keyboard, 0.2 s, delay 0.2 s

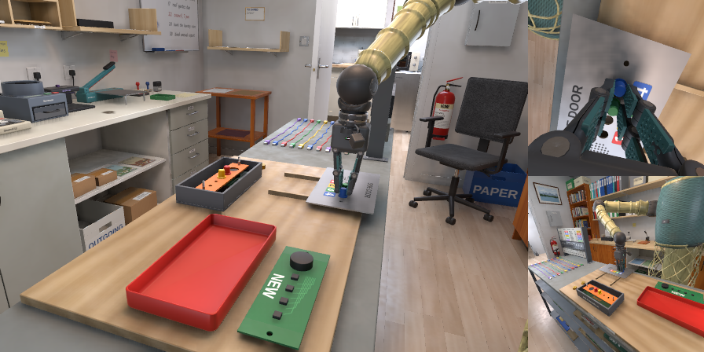R 204 310 812, 0 100 0, -94 0 34, 16. Camera 367, 1 34 94, 100 -3 0

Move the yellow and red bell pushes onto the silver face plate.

> r2 z15
